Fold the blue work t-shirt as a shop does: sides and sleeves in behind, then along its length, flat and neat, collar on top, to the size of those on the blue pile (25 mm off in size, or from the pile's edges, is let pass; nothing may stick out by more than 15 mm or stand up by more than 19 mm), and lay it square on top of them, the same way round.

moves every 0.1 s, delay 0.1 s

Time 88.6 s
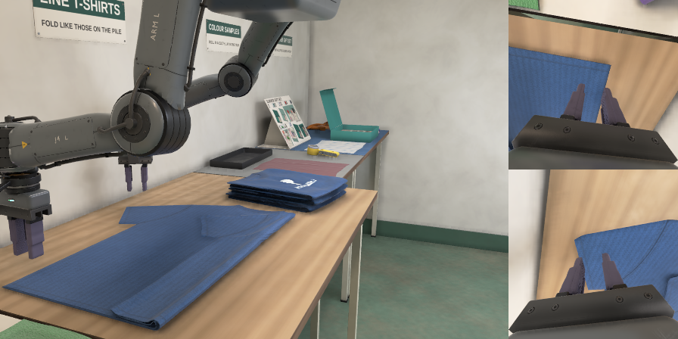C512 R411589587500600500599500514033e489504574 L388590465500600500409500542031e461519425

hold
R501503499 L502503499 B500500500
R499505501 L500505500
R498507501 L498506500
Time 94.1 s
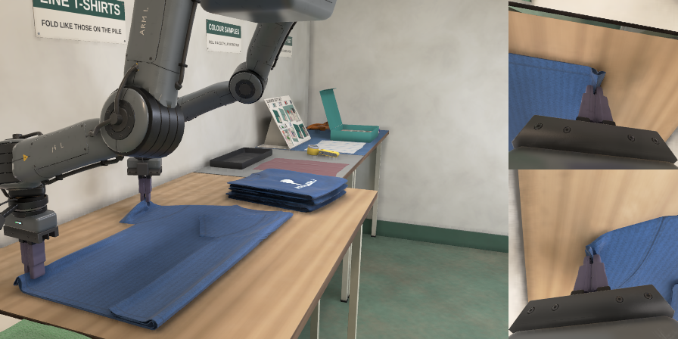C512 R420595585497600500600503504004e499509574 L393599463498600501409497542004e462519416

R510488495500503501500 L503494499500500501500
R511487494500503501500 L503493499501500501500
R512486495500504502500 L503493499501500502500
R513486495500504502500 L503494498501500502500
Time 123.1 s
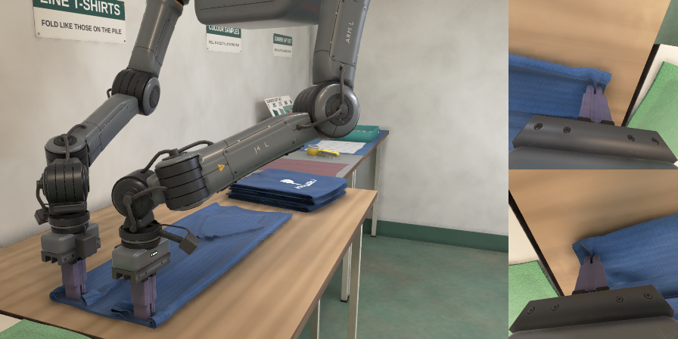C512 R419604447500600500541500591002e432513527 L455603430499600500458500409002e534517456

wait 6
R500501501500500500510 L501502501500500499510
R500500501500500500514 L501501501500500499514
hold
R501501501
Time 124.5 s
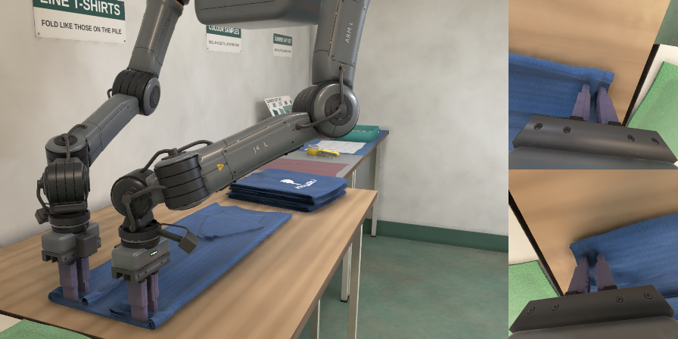C512 R419603447500600500541500591016e432513527 L455603430500600500458500409016e534517456

hold
R500501500501500500508 L501502500501500500508
L501501500
R500500500500500500507 L501501500500500500507
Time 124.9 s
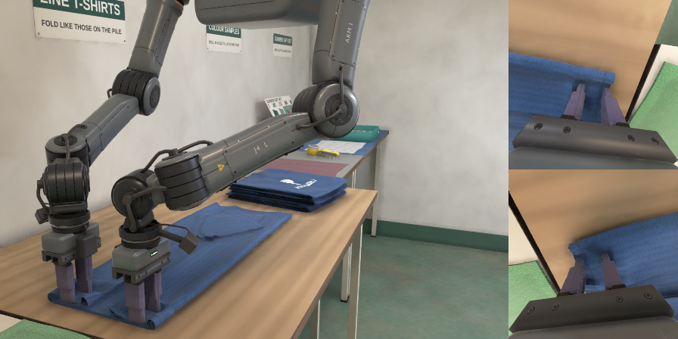C512 R419603447500600500541500591032e432513527 L455603430500600500458500409031e534517457

L501501500
R500500501500501500506 L501500500500500500506
R500498500502501499500 L501498500502500499500
R499497499504500499504 L500496499504500498504
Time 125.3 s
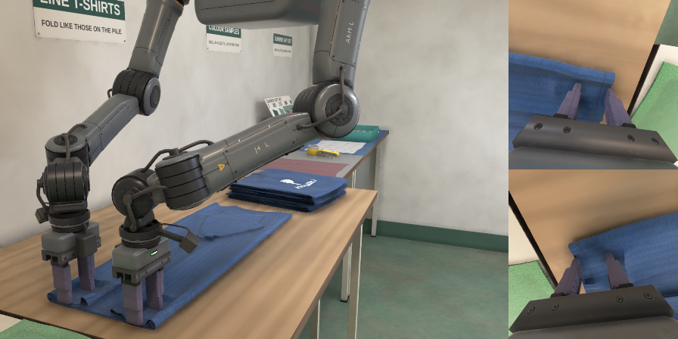C512 R419603448501600501542498591044e432513527 L455603430500600501458501409044e533518457

R498495496505500498500 L498495497505500497500
R499493496505500497500 L497494496505500497500
R499494495504500498500 L498495497504500498500
R499496497503500499500 L499496497503500499500
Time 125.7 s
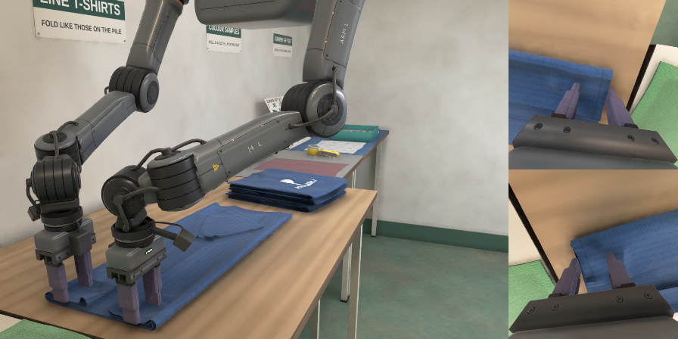C512 R418601446504600508542491590048e432510520 L454600429504600508458509410047e528517458

R499498498
hold
R500500500
hold
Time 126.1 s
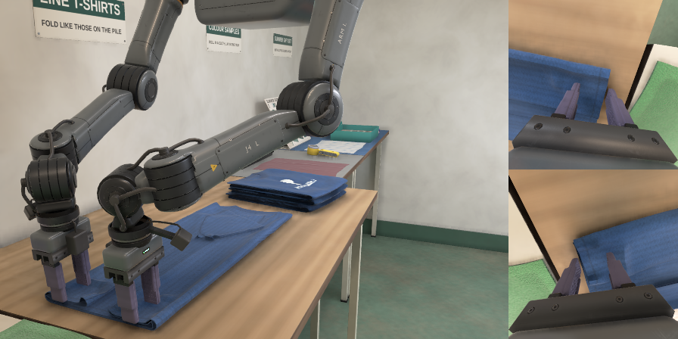C512 R418600445504599509542490590048e432509519 L454600428504599510458510410047e527516457

hold
R500502500 L499501500
R500504500 L499503500
R499505499 L500505499
R499505498 L501506499
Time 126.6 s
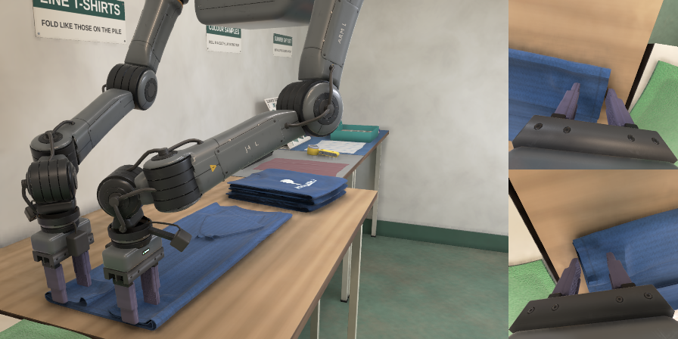C512 R418601445504599510542490590048e431509518 L454601428504599510458510410047e527516457

R500506499499500500500 L500507499499500500500
R500507500 L499506499
R500506500 L499505500
R500504499 L499504499
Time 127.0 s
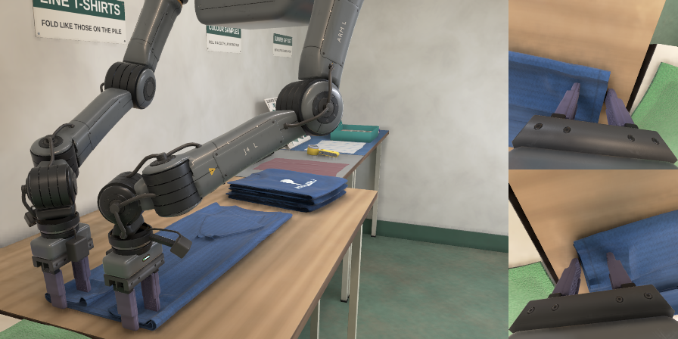C512 R418604445504600509542490590048e431508517 L454604428504600509458510410047e526516455

hold
R500502499500500500497 L500503500500500501497
R500502500
R501502501500500500493 L501502501501500499493
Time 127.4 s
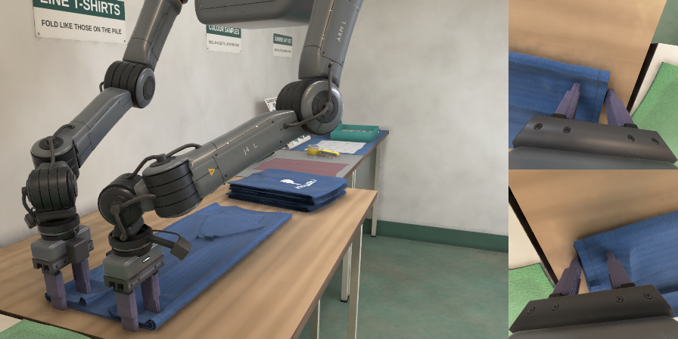C512 R418604445504600509542490590047e431508517 L454604428503600508458509410047e527516455

R501502502501500499500 L501502502
R502502503502500499496 L502502503502500499496
R502502504 L502502504
R503502505501500499495 L502502505501500499495
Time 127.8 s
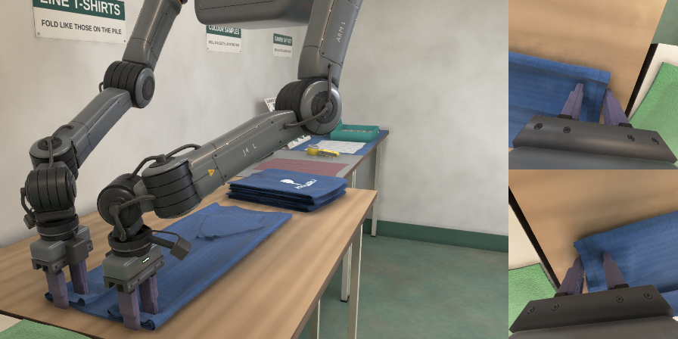C512 R418604445504599510542489590037e431508516 L454604428505599510459511410036e526516456

R503502505502500499500 L503502506502500499500
R502502505502500499496 L502502505502500499496
R502502505502500499500 L503502505502500499500
R502502505502500499496 L503502505502500499495
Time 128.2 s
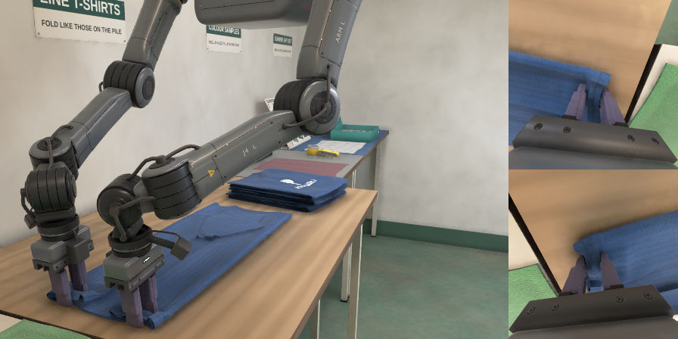C512 R418604446505599511542488590028e431508516 L455604429505599511459512410029e525516456

R503502505502500499500 L503502505
R503502505502500499495 L502502505501500499496
R503502505 L503502505
R502501505500500500496 L502502504501500500495
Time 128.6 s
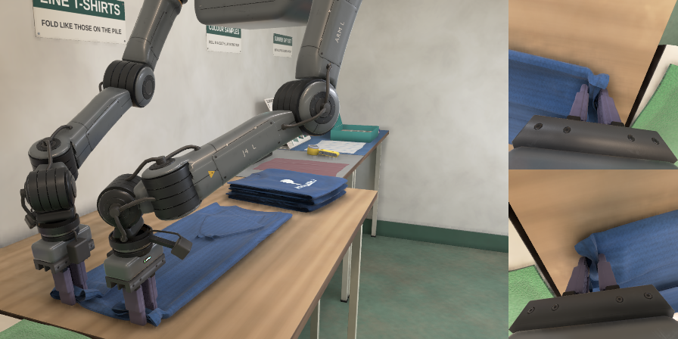C512 R419604447506599513542485590020e431508516 L455604430506599513459514410020e525516457

R502501505 L503501504
R502501504500500500495 L502501503500500500496
R502501504 L502502503
R501501504501500500495 L502501503500500500496
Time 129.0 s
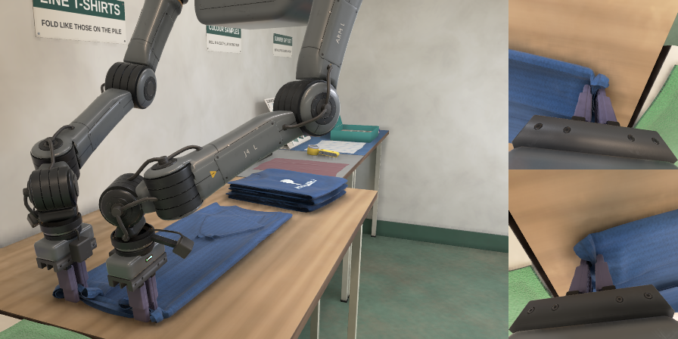C512 R420604448506599513541486590014e432509518 L456604431506599513459515410012e526516458

R501501503 L502501503
R501501503 L502502503500500500497
R501502503500500500495
R501502502500500500495
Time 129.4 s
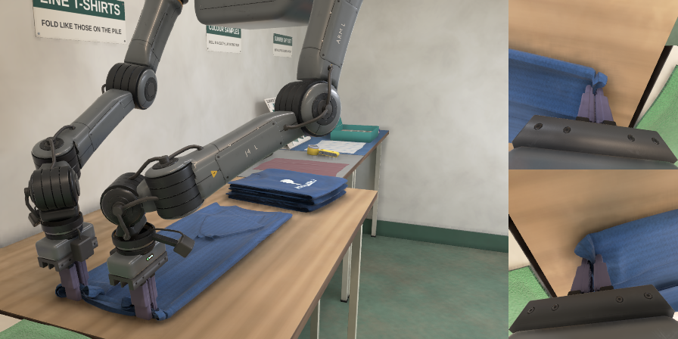C512 R420604449506599514541485590008e432509518 L456604432506599513459514410005e526516458

hold
hold
L502502501500500500490
hold
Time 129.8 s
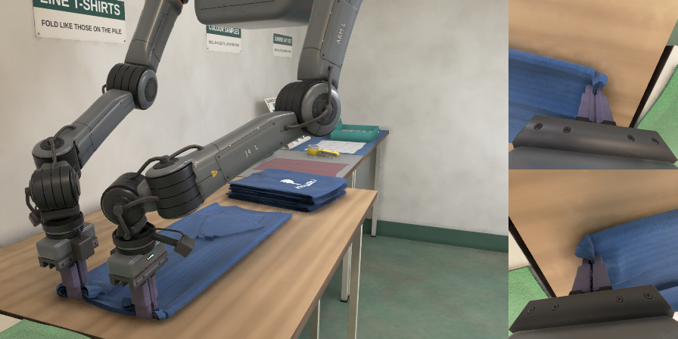C512 R420604449506599514541485590008e432509518 L456604432506599513459514410004e526516458

hold
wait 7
R502499504 L503498503
R502495506499500500500 L504495506
R503493509498500500500 L504492508499501500500
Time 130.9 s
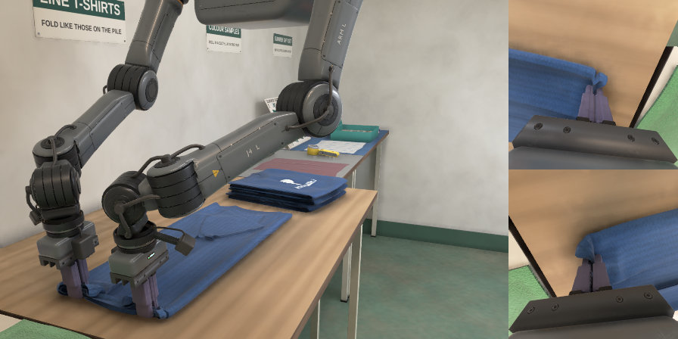C512 R420602450506599513541486590008e433510520 L457603433506599513459514410004e528517460

R503490509498500501500 L504490508498500501500
R503487509 L504488508498500501500
R505486509498500501500 L505486510498500501500
R505485511497500501500 L505484512497500501500
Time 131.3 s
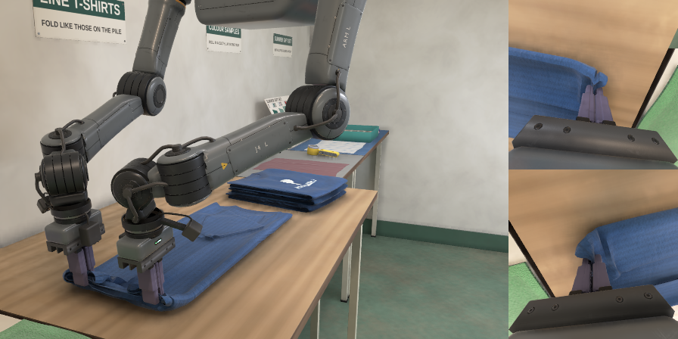C512 R422597454505599510541489590008e436515529 L458597437504599510459511410004e533519465

R505484513497500502500 L506484513496500501500
R506483514496500502500 L506484514496500501500
R507482514496500502500 L506483514496500502500
R507482516496500502500 L507482516496500502500
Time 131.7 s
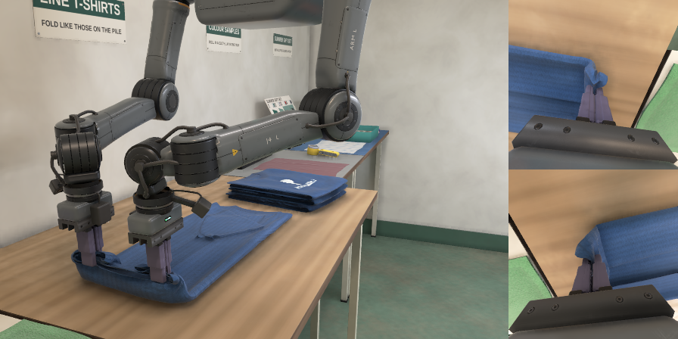C512 R425589460502600504542496591008e442519540 L461589443502600504458504409004e540520471

R507482516496500502500 L507481516496500502500
R507481517495500502500 L507481516495500502500
R507481517495500502500 L507481517495500502500
R507482517496500502500 L508482517495500502500
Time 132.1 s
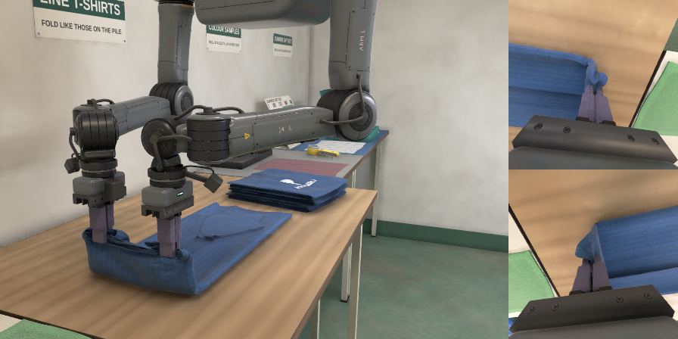C512 R428581467499600496542504591008e450520552 L464581451499600497459496409004e549520475

R507482517496500502500 L508482517496500502500
R507483516496500502500 L507482516496500502500
R507484516496500502500 L506483517496500502500
R506484515496500502500 L507484515496500502500
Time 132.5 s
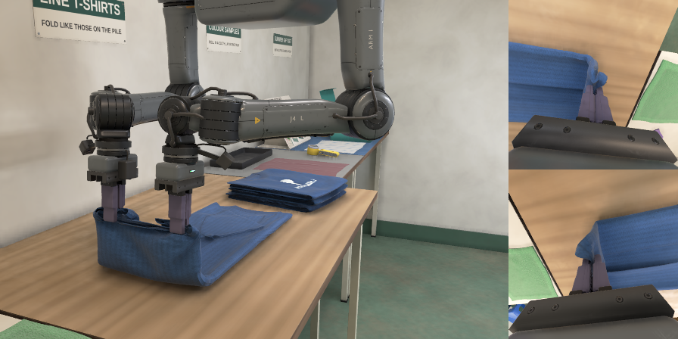C512 R431573475496599490541511590008e457520562 L467573458495599490459489409004e556520474

R506485514496500502500 L507485514496500502500
R506487513497500502500 L506487513496500501500
R505488512497500501500 L505488512497500501500
R505489511497500501500 L504489511497500501500
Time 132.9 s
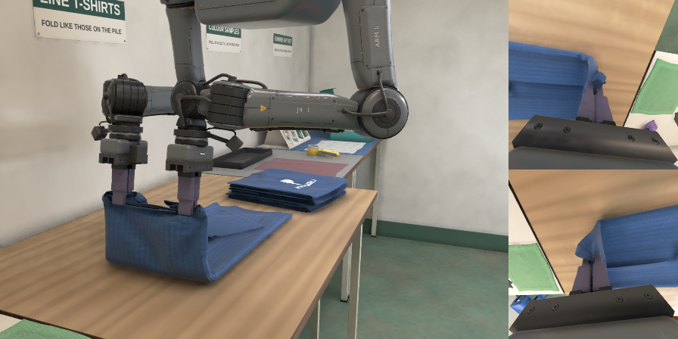C512 R433567481493599485541517590008e461519570 L470566464493599485459483410004e561519471

R505490510497500501500 L505491510497500501500
R503492508498500501500 L503492507498500501500
R502494506499500501500 L502493505499500501500
R501496503 L502497503
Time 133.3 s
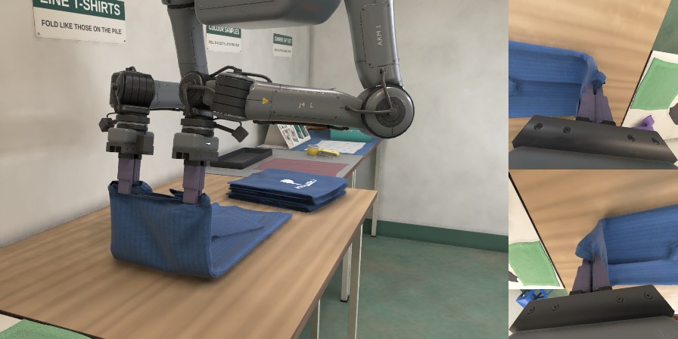C512 R435563484492598482541520589007e462518575 L471563468492598482459480411004e563519469

R501499501 L501500501499500500500
L500500500
hold
hold
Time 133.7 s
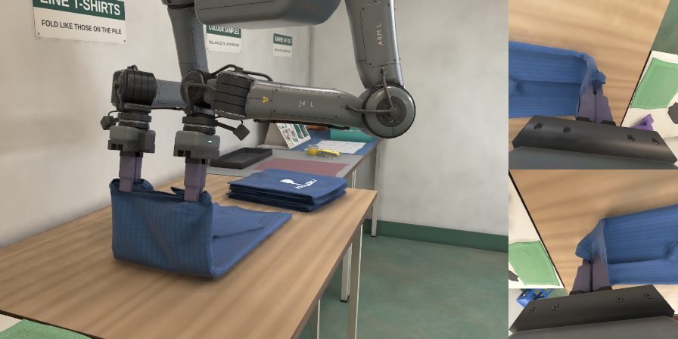C512 R435563485491598482541520589007e462517576 L472563468491598481459479411004e563518468

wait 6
R499500499 L499500499
B499500500
R499500499 L499499498 B498500500
R499500499 L499500498 B498500500
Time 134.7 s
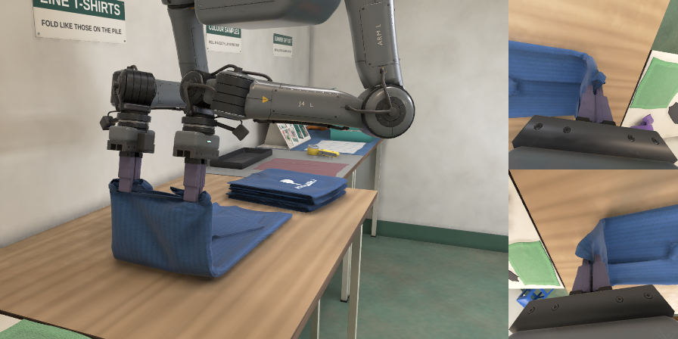C512 R435563485491598481541520589007e463518576 L472563468491598481459479411004e563519469

R498500497 L499500497 B497499500
R498500496 L498500496 B496499500
R498500497 L498500497 B495499500
R498500496 L498500496 B495499500
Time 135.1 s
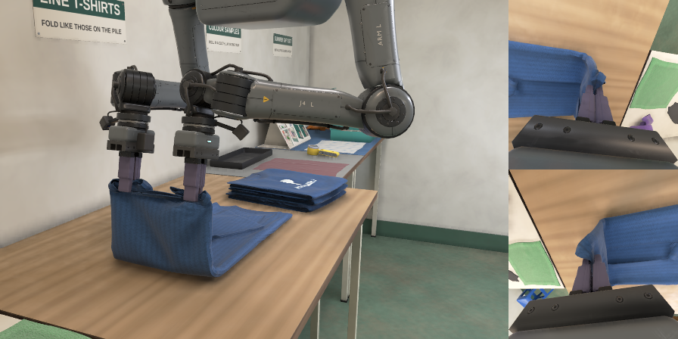C512 R435563485491598482541520589007e463518575 L472563468491598481460479411004e563519470

R497500494 L497500494 B494499499
R496499493 L496500493 B493499499
R496500494 L496500494 B492499500
R496500493 L496499494 B492498500
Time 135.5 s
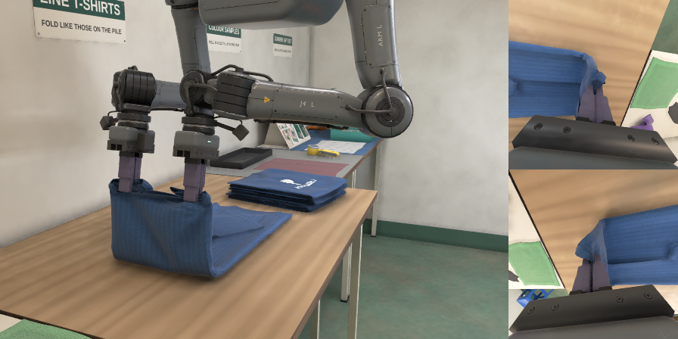C512 R435563485491598482541520589007e465519575 L472563468491598481459479411004e563519473

R495500492 L496499492 B492498500
R494499492 L495500491 B491498500
R495500492 L495500491 B490499500
R496500491 L495500491 B489498499
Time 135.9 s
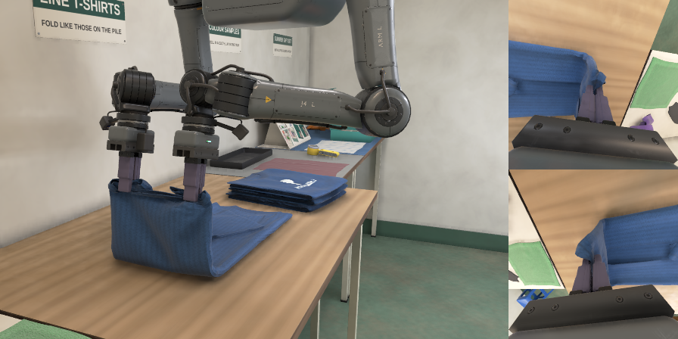C512 R435563485492598482541520589007e466519574 L471563468491598481459479411004e563519477

R494500490 L495500490 B489498499
R493500490 L494500490 B488498500
R494500489 L494500489 B488498500
R495500489 L494500489 B487498500
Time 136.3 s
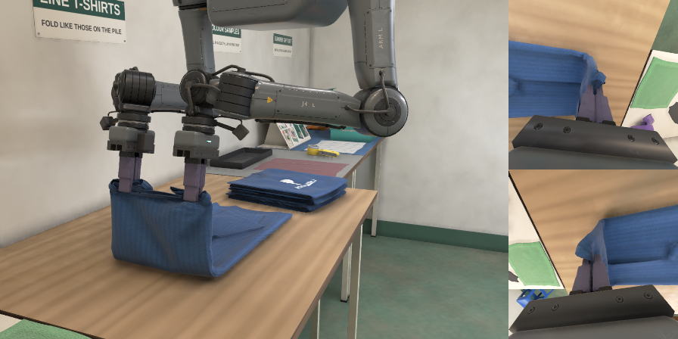C512 R435563485491598482541520589007e467520574 L472563468491598481459479411004e563520481

R493499489 L493499489 B487498500
R493499489499500500500 L493499488 B486497499
R493500488 L493500488 B486497499
R492500488 L493500488 B486497500
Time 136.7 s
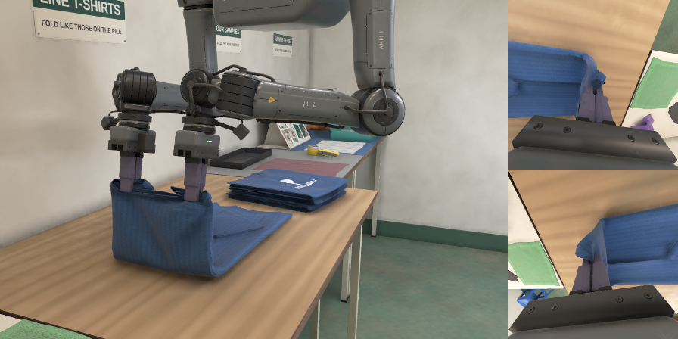C512 R436563485492598481541521589007e468520575 L472562468491598481459479411004e563520486

R492500487 L493500487 B485497500
R492500486 L493500486 B485497499
R493500487 L492500487 B485498499
R492499486 L492500487 B484498500
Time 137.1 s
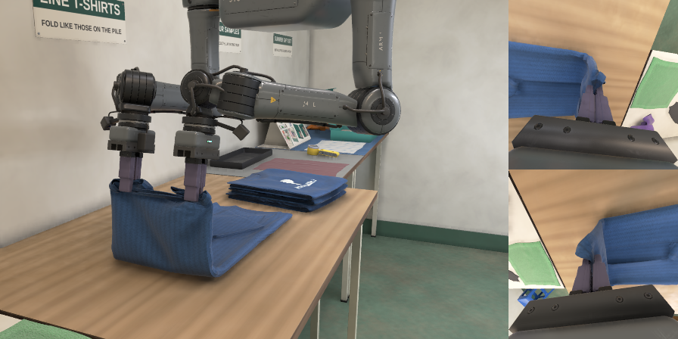C512 R435563485492598481541521589007e468520575 L472563469491598481459479411004e562520492

R492499485 L493500485 B484497500
R492500487 L492500486 B484497499
R491500487 L491500486 B483497499
R492499485 L492499486 B483497500
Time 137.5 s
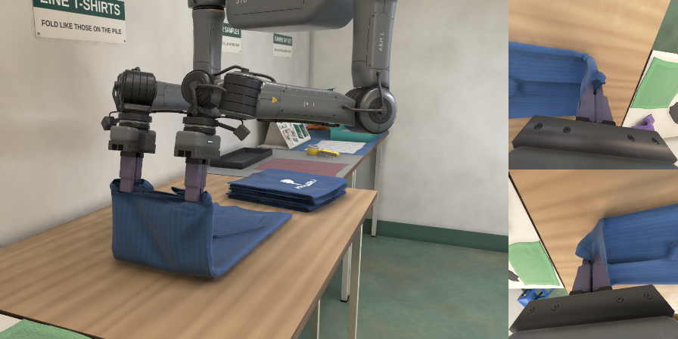C512 R435563485491598481541521589007e468520576 L472563469491598481459479411004e561520497

R493500485 L493500486 B483497500
R491500486 L491500485 B483497499
R491500486 L491499485 B483497499
R492500485 L492499486 B484497500
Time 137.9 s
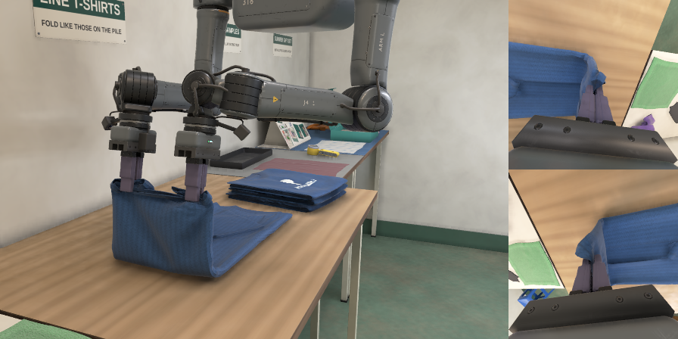C512 R436563486491598481541521589007e467519577 L472563469491598481459479411004e561520501

R492500485 L492500485 B484497500
R491499485 L491500485 B483497499
R491499486 L492500486 B483497499
R492500486 L493500486500499500500 B483497500
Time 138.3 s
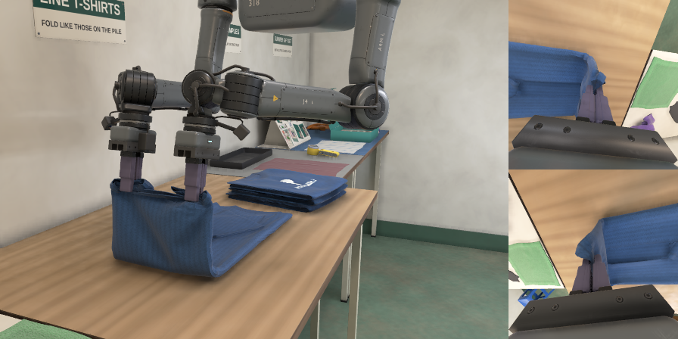C512 R436563486491598481542521589007e466517577 L472563469491598481458479411004e560519505

R492500486 L492499485 B484497500
R491499486 L491499486 B484497499
R492500486 L491500487 B484497499
R493500486 L492500487 B484497500
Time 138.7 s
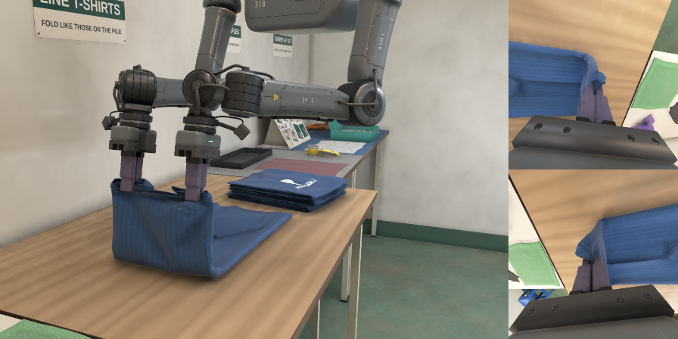C512 R436563486491598481542521588007e465514578 L472563469491598481459480411004e559517508

R493500487 L493500486 B484497500
R492499487 L493500486 B485497500
R492499487 L492500487 B485497499
R492499487500499500500 L492500487 B485497499
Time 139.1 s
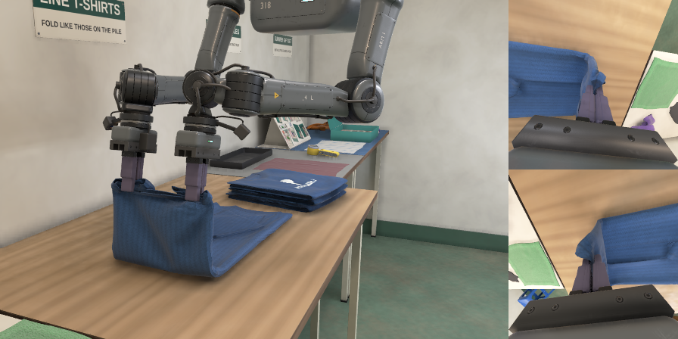C512 R436563486491598481542521589007e464511579 L472563469491598482459480411004e559516510

R493500488 L494499488 B486498500
R494500488 L494500489 B486498500
R494500488 L493499488 B487498499
R493500490 L494500489 B487497499
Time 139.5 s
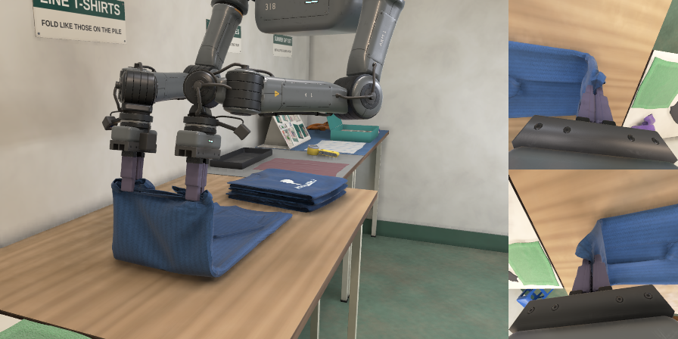C512 R436563486492598481541521589007e464508580 L472563470491598481459480411004e558514512

R493500490 L494500489 B488497500
R494499490 L494500490 B488498500
R494499489 L495499490 B489498500
R495500490 L495499490 B489498500
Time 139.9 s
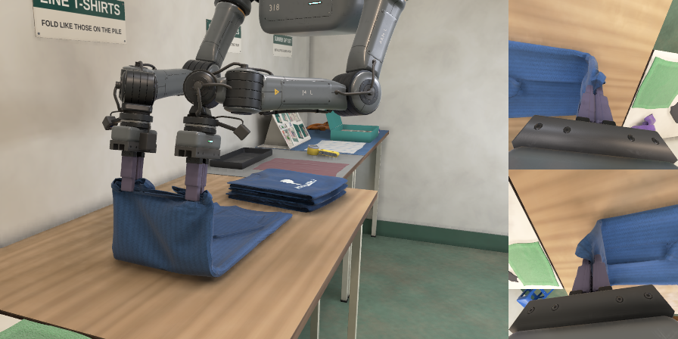C512 R436563487492598481541521589007e464504580 L472563470491598481459480411004e558512513

R494500492 L494500491 B490498500
R495500492 L495500492 B490499499
R495499492 L496500492 B491499499
R496500493 L497500493 B492498500
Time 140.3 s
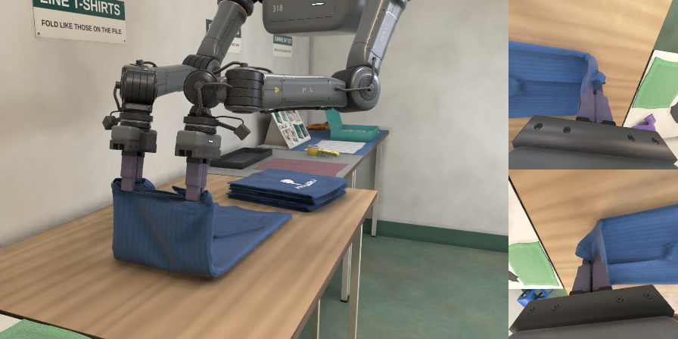C512 R436563487492598481541521589007e464501581 L472562470491598481459479411004e558510514

R496500494 L496500494 B493498500
R496500494 L496499494 B493499500
R497499494 L497500494 B493499500
R498500495 L498500495 B494499500
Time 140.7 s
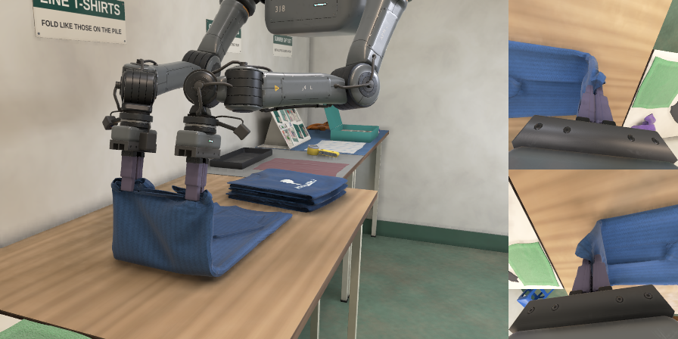C512 R436563487491598481541521589007e464498581 L472562470491598481459479411004e558508515

R497500496 L498500496 B495499500
R497499496 L497499496 B496499500
R499499497 L498500497 B497500500
R499500498 L499500498 B498500500
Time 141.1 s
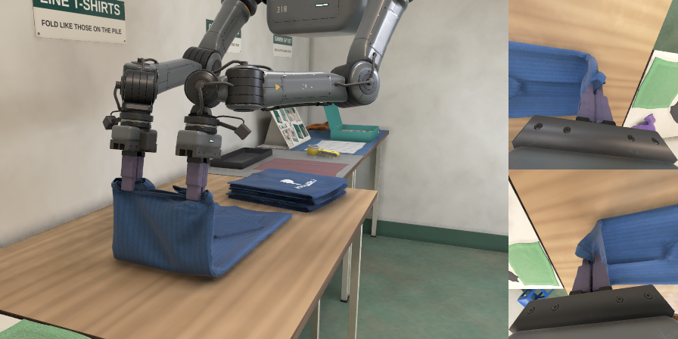C512 R436562487491598481541521589007e465497581 L472562470491598481459479411004e558507515

L500500498 B498500500
L499500499
R500500500
hold
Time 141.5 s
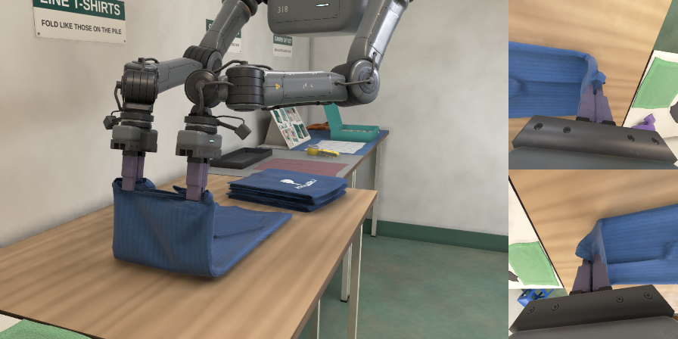C512 R436563487492598481541521589007e465496581 L473563470491598481459480411004e558507515

R499500499
hold
hold
hold
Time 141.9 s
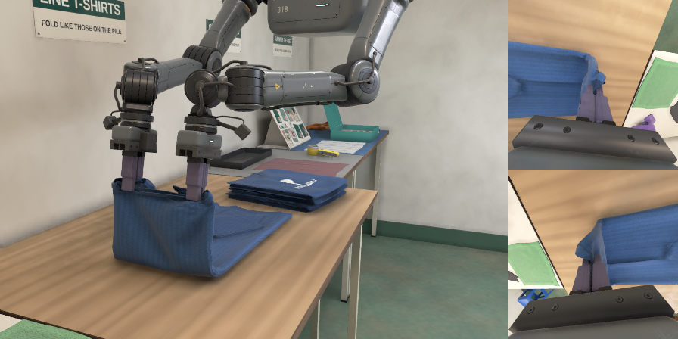C512 R436563487491598481541521589007e465496580 L473563470491598481459479411004e558507515

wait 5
Le498495492
Le497492487
Le496491486
Le495490486
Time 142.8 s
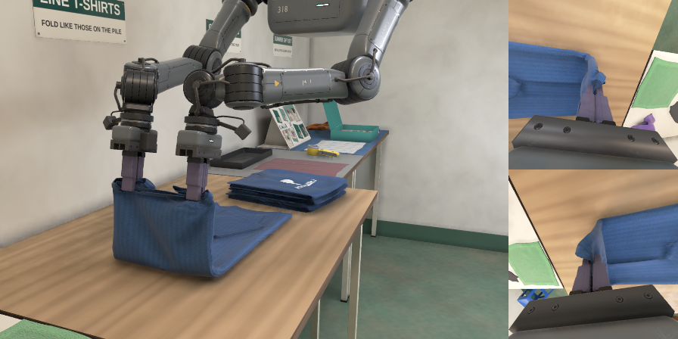C512 R436563487491598481541521589007e465496580 L473563470491598481459479411004e557504511

Le495489484
Le496487483
Le496486483
Le496485483
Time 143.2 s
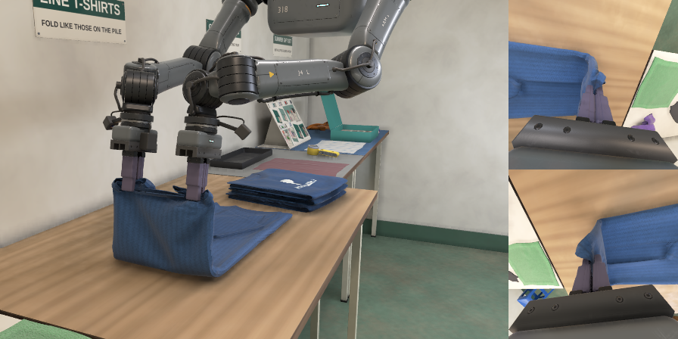C512 R436563487491598481541521589007e465496581 L473563470491598481459479411004e555499504

Le496485483
Le496483482
Le496483483
Le496482484
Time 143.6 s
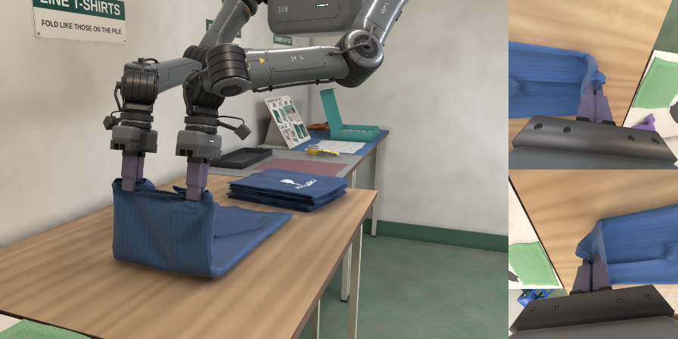C512 R436563487491598481541521589007e465496580 L473563470491598481459479411004e554494498

Le496482485
Le496482485
Le496481486
Le495480488
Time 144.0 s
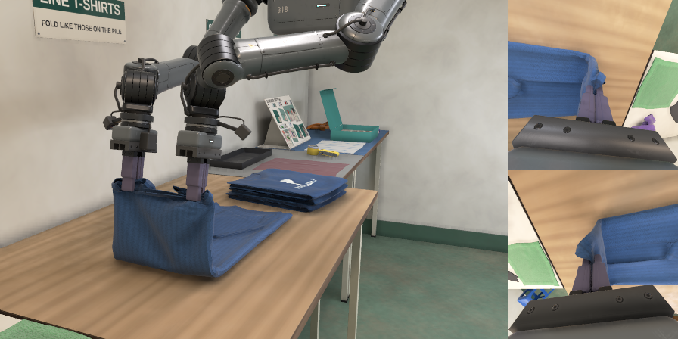C512 R436563487491598481541521589007e465496581 L473563470491598481459479411004e552484489

Le495480489
Le494480489
Le494480490
Le493480492
